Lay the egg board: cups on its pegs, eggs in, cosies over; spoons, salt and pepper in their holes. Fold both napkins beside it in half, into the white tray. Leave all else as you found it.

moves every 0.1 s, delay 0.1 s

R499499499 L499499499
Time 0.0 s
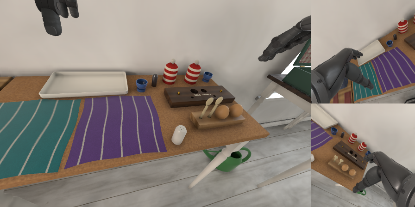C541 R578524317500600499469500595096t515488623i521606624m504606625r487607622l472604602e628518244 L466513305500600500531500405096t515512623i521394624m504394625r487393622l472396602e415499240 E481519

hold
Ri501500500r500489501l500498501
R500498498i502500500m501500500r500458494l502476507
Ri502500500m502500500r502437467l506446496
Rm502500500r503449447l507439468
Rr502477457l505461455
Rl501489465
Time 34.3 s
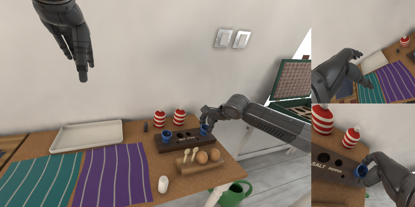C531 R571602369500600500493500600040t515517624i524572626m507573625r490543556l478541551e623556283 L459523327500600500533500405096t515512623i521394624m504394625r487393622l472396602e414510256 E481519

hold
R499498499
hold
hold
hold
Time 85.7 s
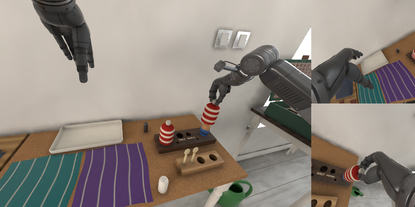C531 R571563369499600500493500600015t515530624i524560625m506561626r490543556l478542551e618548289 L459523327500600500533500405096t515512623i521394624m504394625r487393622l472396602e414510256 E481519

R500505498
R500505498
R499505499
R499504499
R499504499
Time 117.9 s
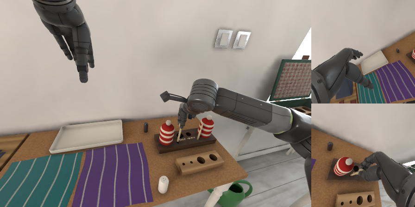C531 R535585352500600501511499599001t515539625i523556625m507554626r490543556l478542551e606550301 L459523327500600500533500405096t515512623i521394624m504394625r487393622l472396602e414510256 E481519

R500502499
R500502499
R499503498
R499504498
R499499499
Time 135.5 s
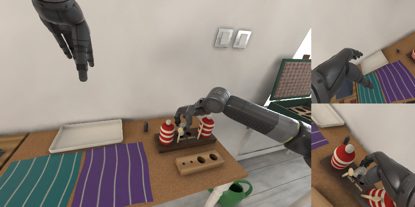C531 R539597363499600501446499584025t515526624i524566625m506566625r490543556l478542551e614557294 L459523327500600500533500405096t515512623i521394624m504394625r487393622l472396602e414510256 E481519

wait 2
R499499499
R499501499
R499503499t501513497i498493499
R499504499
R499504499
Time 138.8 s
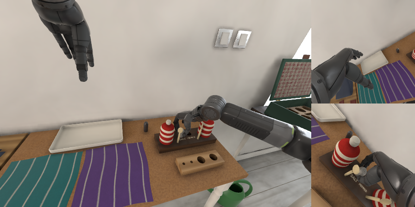C531 R539604363499600501446499584032t515522625i523569626m506570625r490543556l478542551e614560294 L459523327500600500533500405096t515512623i521394624m504394625r487393622l472396602e414510256 E481519

Rt500496500r500497505l501498506
Rr500499506
hold
Rr500501503l500500502
Ri501500500r500500502l500500502
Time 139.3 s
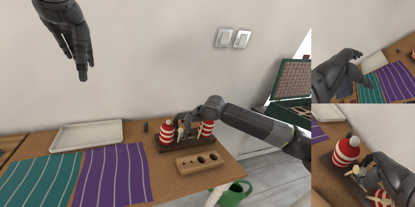C531 R539604363499600501446499584044t515517625i523576626m506576625r490541563l479539557e614560294 L459523327500600500533500405096t515512623i521394624m504394625r487393622l472396602e414510256 E481519

Rr500500502
hold
Rr500499501
Rr500499501
hold
R499496498
R499491498
R500484499
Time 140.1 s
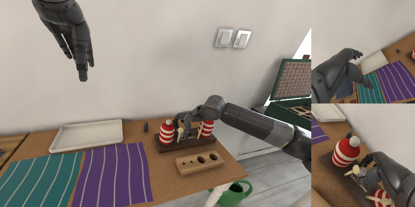C531 R539603363499600501446499584044t515517625i524576626m506576625r490540566l479539559e614559294 L459523327500600500533500405096t515512623i521394624m504394625r487393622l472396602e414510256 E481519

R500479499
R499473499
R499468499
R499462499
R499459499
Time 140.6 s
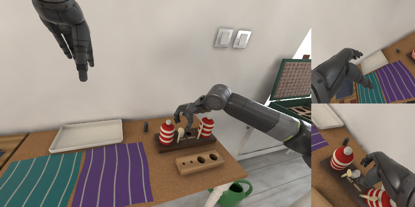C531 R539590363499600501446499584044t515517625i524576626m506576625r490540566l479539559e613556295 L459523327500600500533500405096t515512623i521394624m504394625r487393622l472396602e414510256 E481519

R497459500500500499500
R493459501e488484510
R482469503500503498500
R470482506501506496500
R461494509502508494500
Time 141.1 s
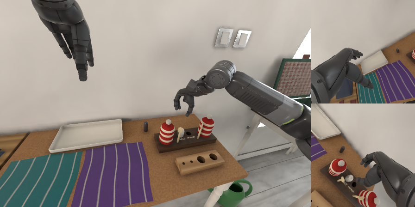C531 R532573365502600501449500586044t515517625i524576626m506576625r490540566l479539559e606549301 L459523327500600500533500405096t515512623i521394624m504394625r487393622l472396602e414510256 E481519

R459498510503509494500
R459500510503509495500
R459500510502508495500
R459500510502508495500
R459501510503508495500e454489515
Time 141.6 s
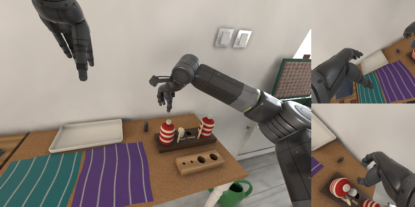C531 R513574371512599503462501593044t515517625i524576626m506576625r490540566l479539559e585545312 L459523327500600500533500405096t515512623i521394624m504394625r487393622l472396602e414510256 E481519

R460503509503509494500
R461507509503509494500
R468517507502507495500
R478528505
R488536502
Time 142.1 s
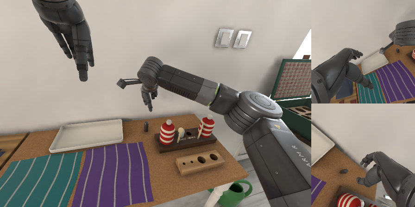C531 R496581375521598504474501597044t515517625i524576626m506576625r490540566l479539559e565544317 L459523327500600500533500405096t515512623i521394624m504394625r487393622l472396602e415510256 E481519

R496539500
R499539499e501518502
R501536499e502515501
R500531499
R500527498
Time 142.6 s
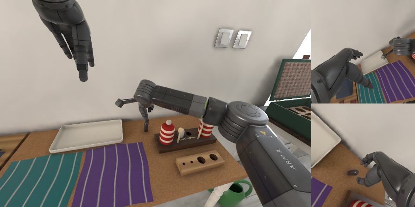C531 R495600376521598505474501597044t515517625i524576626m506576625r490540566l479539559e565553318 L459523327500600500533500405096t515512623i521394624m504394625r487393622l472396602e414510256 E481519

R500521499
R500515499
R500508499
hold
R500500498
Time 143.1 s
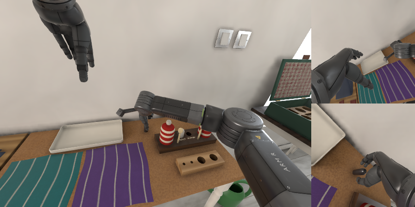C531 R495607376520598505474501596044t515517625i524576626m506576625r490540566l479539559e565557318 L459523327500600500533500405096t515512623i521394624m504394625r487393622l472396602e414510256 E481519

hold
R500499499
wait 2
Rt500501500i500498500
Rt500506500i500494500m500495500
hold
Rt500505500i500494500m500495500
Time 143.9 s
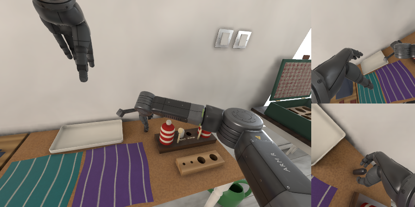C531 R495607376520598505474501596035t515521625i524571626m506572625r490540566l479539559e565557318 L459523327500600500533500405096t515512623i521394624m504394625r487393622l472396602e414510256 E481519

Rt500505500i500493500m500495500
Rt500505500i500494500m500495500
Rt500505500i500493500m500495500
Rt500505500i500493500m500495500
Rt500505500i500493500m500495500
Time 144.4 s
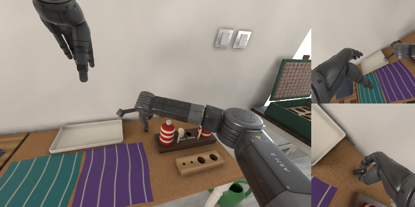C531 R495607376520598505474501596020t515528625i524562626m506565625r490540566l479539559e565557318 L459523327500600500533500405096t515512623i521394624m504394625r487393622l472396602e414510256 E481519

Rt500501500i499497500m501495500
Rt500500499i499499499m500495500
Rt501507498i499495498m500499499
Rt501513497i499493498m500498498r500501498l500500499
Rt501514497r500500497l501500497
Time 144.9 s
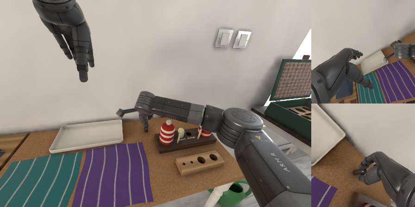C531 R495607376520598505474501596017t515528625i524560626m506562625r490540566l479539559e565557318 L459523327500600500533500405096t515512623i521394624m504394625r487393622l472396602e414510256 E481519

Rt501512497m500496498
Ri499493498r500500497
Rr500500497l500500498
Ri499492497l500500498
Rt502512497r500500497l500500498
Rm500495498l500501498
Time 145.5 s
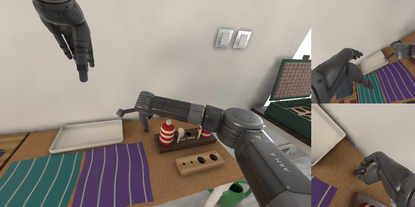C531 R495607376520598505474501596016t515529624i525559626m506563625r490540561l479539555e565557318 L459523327500600500533500405096t515512623i521394624m504394625r487393622l472396602e414510256 E481519

R500498499t502513497i498493498r500501497l500501498
R500494499l500501498
R500488499l500501498
R499481499i498492497m499494498r499501498
R499476499t502513496l500501499
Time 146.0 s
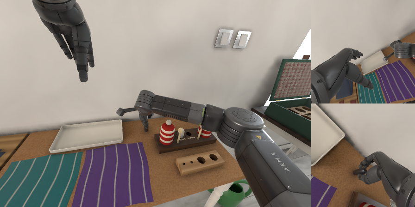C531 R495605376520598505474501597016t515529625i525560626m507562625r490541557l478541552e565555318 L459523327500600500533500405096t515512623i521394624m504394625r487393622l472396602e414510256 E481519

R500470499
R500465499t502514496i498492498r500502499e497482499
R500461499e496480499
R502458498e498479498
R508460497i498491497
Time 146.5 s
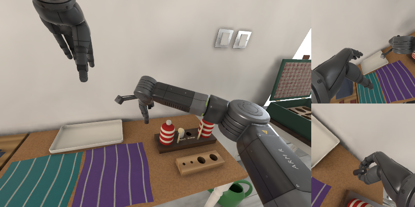C531 R495589376520598505474500596016t515529624i524560626m506562625r490543556l478542551e564547317 L459523327500600500533500405096t515512623i521394624m504394625r487393622l472396602e414510256 E481519

R515461497
R524470495
R532478494
R538488492
R540494492
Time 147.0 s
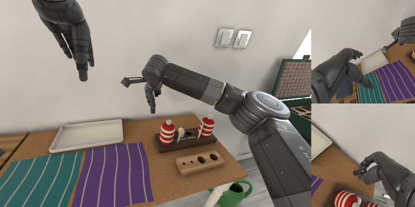C531 R506574374520598505474500596016t515529624i524559626m506562625r490543556l478542551e575542315 L459523327500600500533500405096t515512623i521394624m504394625r487393622l472396602e415510256 E481519

R540497492e536501489
R540498492
R540498492
R539499492
R539499492
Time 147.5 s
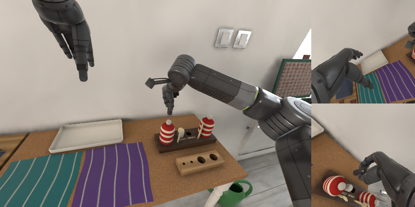C531 R526573370520598505474500596016t515529624i524559626m506562625r490543556l478542551e593544308 L459523327500600500533500405096t515512623i521394624m504394625r487393622l472396602e414510256 E481519

R539499492
R539499492
R538502492
R530513494e523506483
R522524495
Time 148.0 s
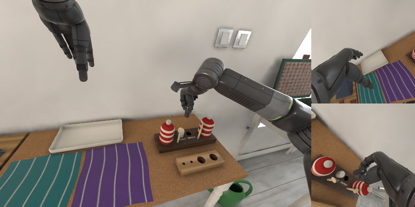C531 R545574367520598505474500596016t515529624i524559626m506562625r490543556l478542551e608548299 L459523327500600500533500405096t515512623i521394624m504394625r487393622l472396602e414510256 E481519

R511531497
R503532498
R499529499
R499523499
R500517498
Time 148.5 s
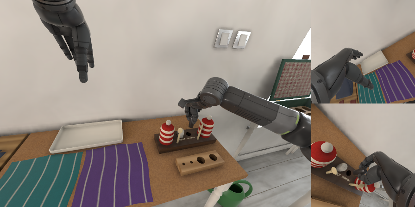C531 R549590367520598505474501596016t515529624i524559626m506562625r490543556l478542551e611553297 L459523327500600500533500405096t515512623i521394624m504394625r487393622l472396602e414510256 E481519

R500512498
hold
hold
hold
hold
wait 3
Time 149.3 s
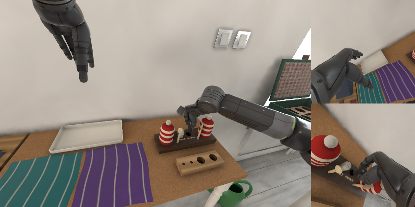C531 R550595367520598505474501596016t515529624i524559626m506562625r490543556l478542551e612554296 L459523327500600500533500405096t515512623i521394624m504394625r487393622l472396602e414510256 E481519

R499501499
R500503499501500501500
R500506499501500502500
R500506498501500502500
R499506498501500502500
R499504498
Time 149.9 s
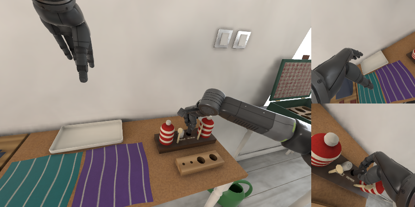C531 R550597367518598506474499596016t515529624i524559626m506562625r490543556l478542551e613556295 L459523327500600500533500405096t515512623i521394624m504394625r487393622l472396602e414510256 E481519

R499502499
hold
hold
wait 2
Rt501514496i499491497
hold
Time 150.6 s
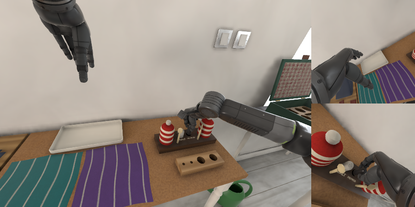C531 R550599367517598506474498596016t515529624i524559626m506562625r490543556l478542551e613556295 L459523327500600500533500405096t515512623i521394624m504394625r487393622l472396602e414510256 E481519

hold
hold
R499500499
R499501499
R499502499
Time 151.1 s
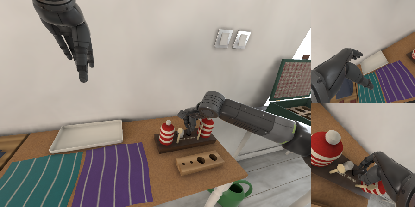C531 R549599367517598506474498596016t514529624i525559626m506562625r490543556l478542551e613556295 L459523327500600500533500405096t515512623i521394624m504394625r487393622l472396602e414510256 E481519

R499502499
R499503499
R499504499
R499504499
R500504498
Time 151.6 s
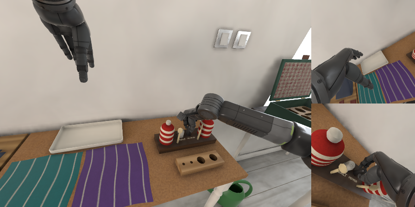C531 R549601367517598506474498596016t514529624i525559626m506562625r490543556l478542551e613557295 L459523327500600500533500405096t515512623i521394624m504394625r487393622l472396602e414510256 E481519

R500504498
R500504498
R500504499
R500504499
R500504499
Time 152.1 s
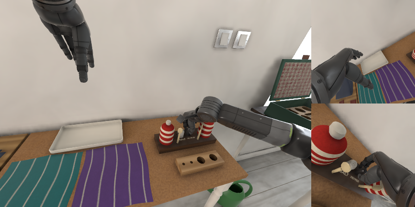C531 R549604367517598506474498596016t514529624i525559626m506562625r490543556l478542551e613558295 L459523327500600500533500405096t515512623i521394624m504394625r487393622l472396602e414510256 E481519

R499504498
R499503498
R499502499
hold
R499498499t503514496
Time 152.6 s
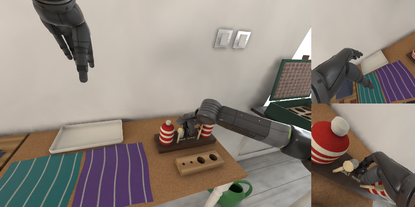C531 R549606367517598507474498596016t514529624i525559626m506562625r490543556l478542551e613558295 L459523327500600500533500405096t515512623i521394624m504394625r487393622l472396602e414510256 E481519

hold
hold
hold
hold
hold
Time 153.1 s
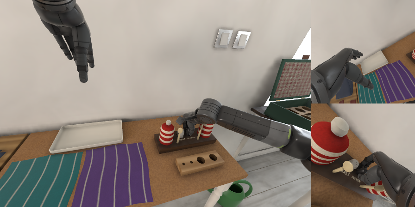C531 R549606367517598506474498596016t514529624i525559626m506562625r490543556l478542551e613558295 L459523327500600500533500405096t515512623i521394624m504394625r487393622l472396602e414510256 E481519

R500499499t502509498i499495498m500496498
Rt501502500i500499500m500499500
Rt500499500i500501500m500501500
Rt500499500i500501500m500502500
Rt500498500i500502500m500502500
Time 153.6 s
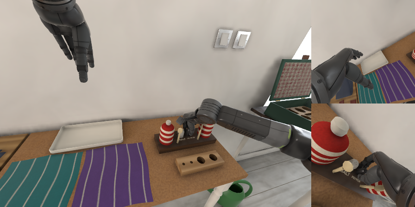C531 R549606367517598506474498596019t514527625i525560626m506563625r490543556l478542551e613558295 L459523327500600500533500405096t515512623i521394624m504394625r487393622l472396602e414510256 E481519

Rt500498500i500503500m500503500
Rt500494500i499509500m500506500r500499502l500499501
Rt501494500i499511500m500507500r500496503l501497503
Rt501496499i499508499r500499505l500499504
Rt501500499r500499504l500499503
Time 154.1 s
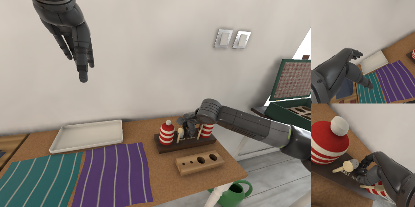C531 R549606367517598506474499596035t515521625i524571626m506571625r490540559l478540554e613558295 L459523327500600500533500405096t515512623i521394624m504394625r487393622l472396602e414510256 E481519

Rt500501500r500501505l500501504
Rr500499505l501499504
Rl501499504
Rr500500502
Rr500500501
hold
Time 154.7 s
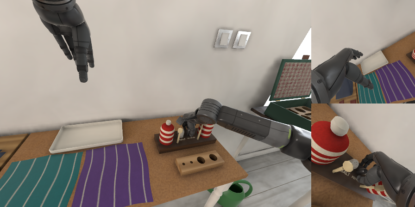C531 R549606367517598506474498596034t515522625i524572625m506572625r490540566l479539559e613558295 L459523327500600500533500405096t515512623i521394624m504394625r487393622l472396602e414510256 E481519

hold
R499493498
R499487498
R499478499
R500473499
R500466499
R500462499
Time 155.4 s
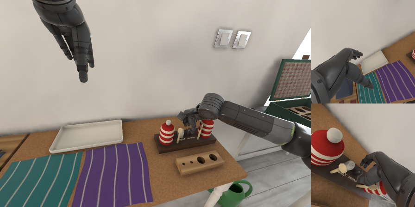C531 R550597367517598506474498597034t515522625i524572625m506572625r490540566l479539559e613556295 L459523327500600500533500405096t515512623i521394624m504394625r487393622l472396602e414510256 E481519

R499460499
R499460499
R499465499
R499468499e494487504
R499475499
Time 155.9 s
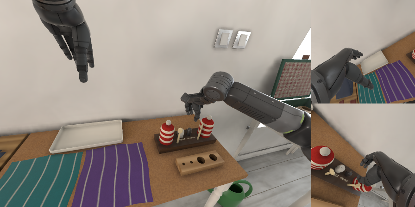C531 R549579367517598506474498596034t515522625i524572625m506572625r490540566l479539559e611551297 L459523327500600500533500405096t515512623i521394624m504394625r487393622l472396602e414510256 E481519

R500482499
R500491498
hold
R499498499
hold
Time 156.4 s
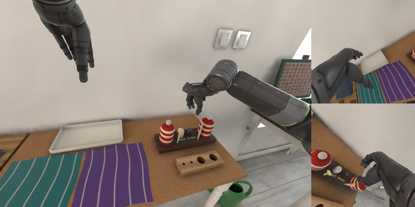C531 R549573367517598506474499596034t515522625i524572625m506572625r490540566l479539559e610549297 L459523327500600500533500405096t515512623i521394624m504394625r487393622l472396602e414510256 E481519

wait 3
Lr500502500
Li501500500m501500500r500520501l501508504
Li502500500r501552487l503537506
Li502500500m502500500r502562457l507561486
Lr502542447l506553460
Lr502514461l505527456
